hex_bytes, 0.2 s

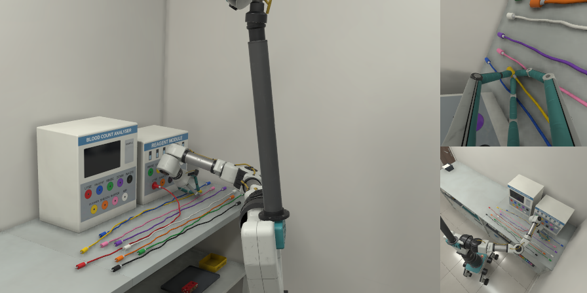R -71 747 2172, 43 61 66, -34 79 -52, 10, tips 0 -11 200, 10 5 200, -10 5 200. Base. Camera 1660, 1 23 97, 100 -6 0

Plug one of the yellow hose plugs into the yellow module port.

8067FD7FD800800800FFF8008377E97C17D87E68337E47EC800800800
